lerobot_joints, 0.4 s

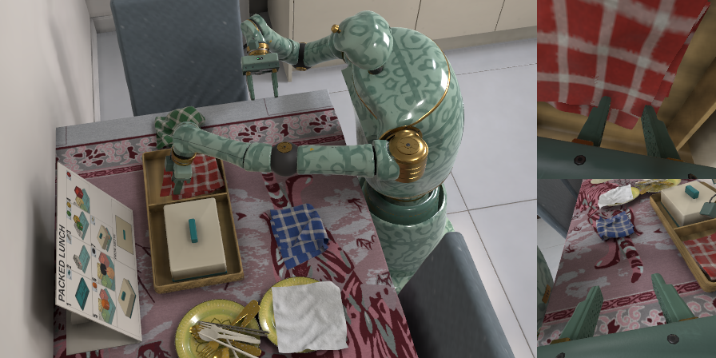R joints 41 37 3 129 143 -116 -173, 436 -165 167, 3 87 -49, 100 -3 1, 60. L joints 105 -9 -96 29 -121 86 14, 740 16 28, 26 0 -96, 0 100 0, 39. Torso joints 149. Base. Camera 675 1277 1629, -10 -61 -79, -98 19 -1
{"right_j1.pos": 40.9, "right_j2.pos": 36.6, "right_j3.pos": 3.1, "right_j4.pos": 128.8, "right_j5.pos": 142.6, "right_j6.pos": -115.7, "right_j7.pos": -172.8, "right_grip.pos": 55, "left_j1.pos": 105.5, "left_j2.pos": -8.5, "left_j3.pos": -95.7, "left_j4.pos": 28.5, "left_j5.pos": -121.4, "left_j6.pos": 86.2, "left_j7.pos": 14.0, "left_grip.pos": 35, "t1.pos": 148.8, "forward.pos": 0.0, "left.pos": 0.0, "turn_left.pos": 0.0}

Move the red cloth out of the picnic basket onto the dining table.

{"right_j1.pos": 40.8, "right_j2.pos": 36.5, "right_j3.pos": 3.1, "right_j4.pos": 128.8, "right_j5.pos": 142.6, "right_j6.pos": -115.7, "right_j7.pos": -172.9, "right_grip.pos": 55, "left_j1.pos": 105.2, "left_j2.pos": -9.2, "left_j3.pos": -95.6, "left_j4.pos": 27.0, "left_j5.pos": -121.2, "left_j6.pos": 86.0, "left_j7.pos": 13.1, "left_grip.pos": 33, "t1.pos": 148.8, "forward.pos": 0.0, "left.pos": -0.2, "turn_left.pos": 0.0}
